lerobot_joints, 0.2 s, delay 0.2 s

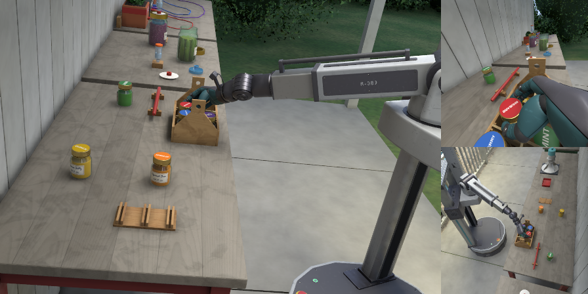R joints 44 73 106 -43 -23 111, 567 -543 884, 70 -21 -68, -29 -96 0, 45, tips 15 16 122, 24 77 123, 7 76 123, -9 31 78, -18 32 70. Torso joints 683. Base. Camera 1191 860 1523, -43 -78 -45, -90 42 12
{"j1.pos": 44.3, "j2.pos": 72.9, "j3.pos": 106.0, "j4.pos": -42.8, "j5.pos": -23.1, "j6.pos": 111.2, "grip.pos": 49, "thumb_x.pos": 15.1, "thumb_y.pos": 16.0, "thumb_z.pos": 122.1, "index_x.pos": 24.1, "index_y.pos": 76.9, "index_z.pos": 123.1, "middle_x.pos": 6.5, "middle_y.pos": 75.6, "middle_z.pos": 122.9, "ring_x.pos": -8.6, "ring_y.pos": 31.5, "ring_z.pos": 78.2, "little_x.pos": -17.9, "little_y.pos": 31.8, "little_z.pos": 69.9, "t1.pos": 682.6, "forward.pos": 0.0, "left.pos": 0.0, "turn_left.pos": 0.0}

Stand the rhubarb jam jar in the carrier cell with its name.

{"j1.pos": 44.4, "j2.pos": 73.0, "j3.pos": 106.2, "j4.pos": -42.5, "j5.pos": -23.1, "j6.pos": 110.8, "grip.pos": 29, "thumb_x.pos": 17.2, "thumb_y.pos": 36.5, "thumb_z.pos": 117.1, "index_x.pos": 22.8, "index_y.pos": 65.0, "index_z.pos": 121.1, "middle_x.pos": 5.5, "middle_y.pos": 65.0, "middle_z.pos": 119.9, "ring_x.pos": -8.6, "ring_y.pos": 30.0, "ring_z.pos": 73.2, "little_x.pos": -15.8, "little_y.pos": 30.8, "little_z.pos": 65.1, "t1.pos": 682.6, "forward.pos": 0.0, "left.pos": 0.0, "turn_left.pos": 0.0}
